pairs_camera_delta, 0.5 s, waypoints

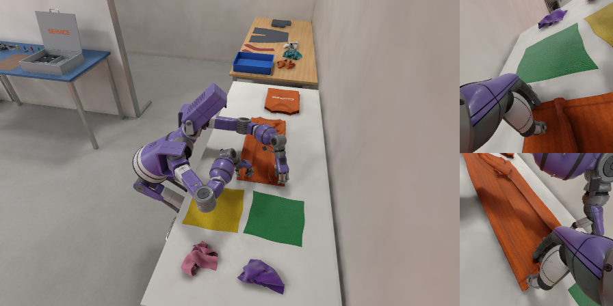R 76 124 1572, -2 75 66, 91 -25 32, 35, tips 15 22 124, 21 72 125, 4 72 125, -12 73 122. L 280 148 1551, -1 75 66, -25 -64 73, 35, tips 15 -22 124, 21 -71 126, 4 -72 125, -13 -72 122. Base. Camera 1956, 2 -75 -66

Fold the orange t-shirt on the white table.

R: position x=-1 y=+6 z=+5 grip=+1 thumb thumb_x=+0 thumb_y=+0 thumb_z=+0 index index_x=+0 index_y=+0 index_z=+0 middle middle_x=+0 middle_y=+0 middle_z=+0 ring ring_x=+0 ring_y=+0 ring_z=+0 | L: position x=+1 y=+8 z=+6 grip=+1 thumb thumb_x=+0 thumb_y=+0 thumb_z=+0 middle middle_x=+0 middle_y=+0 middle_z=+0 ring ring_x=+0 ring_y=+0 ring_z=-1 | base forward=+0 left=-1 turn_left=+0.0
